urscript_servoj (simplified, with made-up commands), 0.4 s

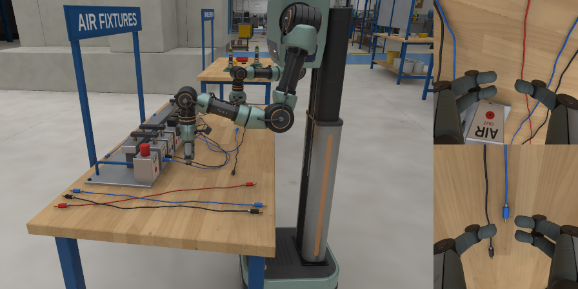R joints -34 28 132 23 -94 23, 242 -298 60, 0 0 -100, 100 -8 0, 24, tips 0 -21 130, 12 20 131, -12 20 130. L joints 9 12 100 12 -108 -86, 459 299 80, 0 0 -100, -4 100 0, 23, tips 0 21 129, 12 -20 130, -12 -20 131. Torso joints 811. Base. Camera 375 1413 584, -1 -93 -37, -100 2 -1
right: servoj([-0.5968, 0.4810, 2.3125, 0.3927, -1.6462, 0.3966])
right: rq_move(207)
right: set_thumb([0.000, -0.021, 0.130])
right: set_index([0.012, 0.020, 0.131])
right: set_middle([-0.012, 0.020, 0.130])
left: servoj([0.1583, 0.2068, 1.7377, 0.2119, -1.8910, -1.4970])
left: rq_move(208)
left: set_thumb([0.000, 0.021, 0.129])
left: set_index([0.012, -0.020, 0.130])
left: set_middle([-0.012, -0.020, 0.131])
set_torso([0.811])
set_base([0.000, 0.000, 0.0000])

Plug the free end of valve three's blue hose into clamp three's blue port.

right: servoj([-0.5882, 0.4057, 2.2472, 0.3340, -1.6134, 0.3935])
right: set_thumb([0.000, -0.022, 0.130])
right: set_middle([-0.012, 0.020, 0.131])
left: set_index([0.012, -0.020, 0.131])
